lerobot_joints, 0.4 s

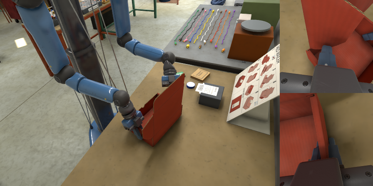R joints -17 -6 92 -7 -62 18, 474 -119 25, 42 1 -91, 3 -100 0, 13. L joints 4 -9 99 47 -58 -65, 501 108 119, 57 -58 -58, -72 -70 -1, 0. Torso joints 787. Base. Camera 860 -445 763, -55 50 -67, 73 68 -9
{"right_j1.pos": -17.2, "right_j2.pos": -5.6, "right_j3.pos": 91.5, "right_j4.pos": -7.2, "right_j5.pos": -62.0, "right_j6.pos": 17.8, "right_grip.pos": 14, "left_j1.pos": 4.2, "left_j2.pos": -9.3, "left_j3.pos": 98.9, "left_j4.pos": 47.1, "left_j5.pos": -58.0, "left_j6.pos": -64.6, "left_grip.pos": 0, "t1.pos": 787.0, "forward.pos": 0.0, "left.pos": 0.0, "turn_left.pos": 0.0}

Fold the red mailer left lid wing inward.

{"right_j1.pos": -17.5, "right_j2.pos": -5.4, "right_j3.pos": 90.1, "right_j4.pos": -7.7, "right_j5.pos": -61.0, "right_j6.pos": 18.5, "right_grip.pos": 0, "left_j1.pos": -3.4, "left_j2.pos": -7.1, "left_j3.pos": 96.6, "left_j4.pos": 39.4, "left_j5.pos": -47.6, "left_j6.pos": -51.3, "left_grip.pos": 0, "t1.pos": 786.6, "forward.pos": 0.0, "left.pos": -0.1, "turn_left.pos": 0.0}
